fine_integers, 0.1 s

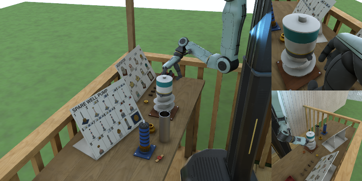R 372 -99 175, -12 38 -92, 95 31 1, 33, tips 21 20 133, 21 93 134, 8 53 90, -13 48 80. Base. Camera 474 1443 994, 8 -86 -50, -100 -7 -4
37246,-9914,17531,-16401,-22653,-3427,3316,2098,2045,13292,2086,9290,13410,818,5252,8962,-1334,4830,7968,0,0,0

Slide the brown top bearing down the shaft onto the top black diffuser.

37080,-10410,12216,-16476,-22683,-3278,3342,2119,2028,13338,2055,9281,13410,819,5252,8973,-1336,4828,7979,3,0,-1
